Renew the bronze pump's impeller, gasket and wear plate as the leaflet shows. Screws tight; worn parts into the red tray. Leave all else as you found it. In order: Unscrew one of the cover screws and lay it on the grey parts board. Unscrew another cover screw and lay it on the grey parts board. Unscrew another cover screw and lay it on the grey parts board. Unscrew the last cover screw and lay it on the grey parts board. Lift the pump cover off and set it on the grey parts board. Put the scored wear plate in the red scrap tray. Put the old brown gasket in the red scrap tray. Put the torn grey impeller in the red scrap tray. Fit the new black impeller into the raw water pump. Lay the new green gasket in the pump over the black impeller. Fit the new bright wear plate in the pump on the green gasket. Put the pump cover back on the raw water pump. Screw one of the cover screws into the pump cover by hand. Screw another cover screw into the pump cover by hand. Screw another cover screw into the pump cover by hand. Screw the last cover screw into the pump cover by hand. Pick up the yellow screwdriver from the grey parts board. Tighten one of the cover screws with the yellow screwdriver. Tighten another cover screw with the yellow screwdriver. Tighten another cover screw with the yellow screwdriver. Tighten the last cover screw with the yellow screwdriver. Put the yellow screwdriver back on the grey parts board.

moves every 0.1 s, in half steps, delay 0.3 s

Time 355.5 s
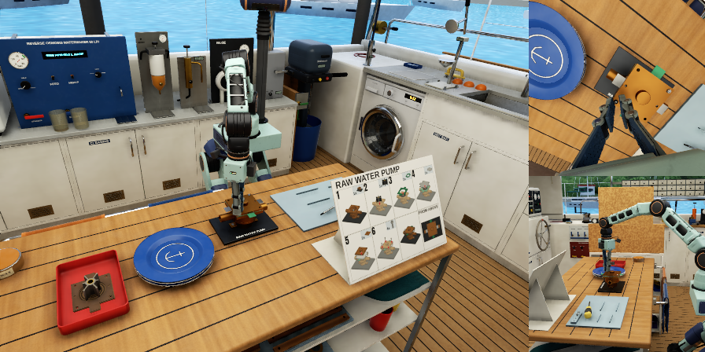C529 R484654474500600500503500600013e475562558

R500504498498380500500
R500506498498382500500
R500508500500406500500
R498508498500438500500
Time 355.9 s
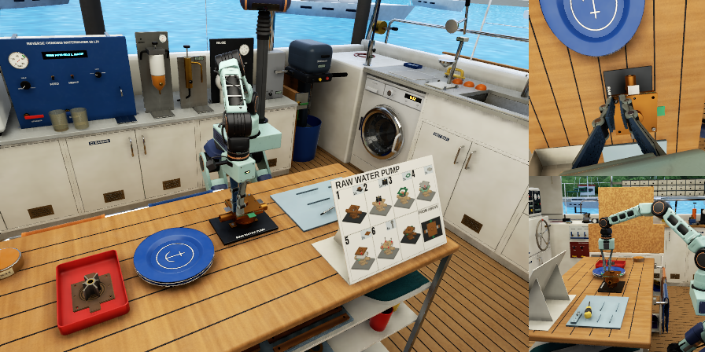C529 R484654474500600501424500565013e470564558

R498508498500456498500
R500510498498460500500
R500510498498462500500e484508499
R502512500500462500500e462524494
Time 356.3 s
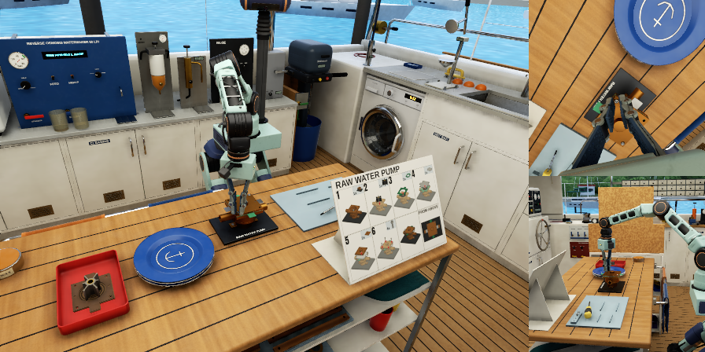C529 R484654474500600500400500509012e466565557

R498512500502472500500e453532491
R498510500
hold
hold
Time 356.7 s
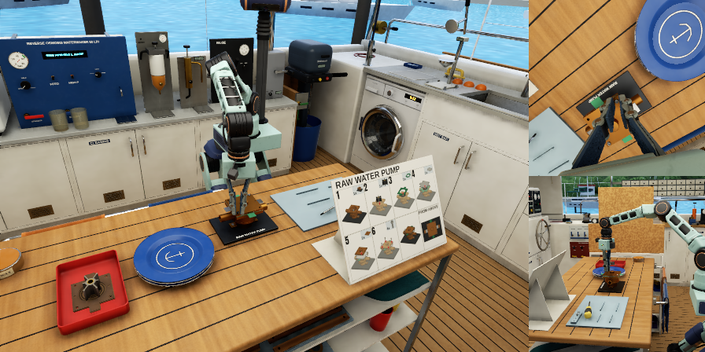C529 R484655474500600500402500481013e460569557

R498510500500500500494
R498510500500500500494
R498510500500502500494
R498510500500502500491
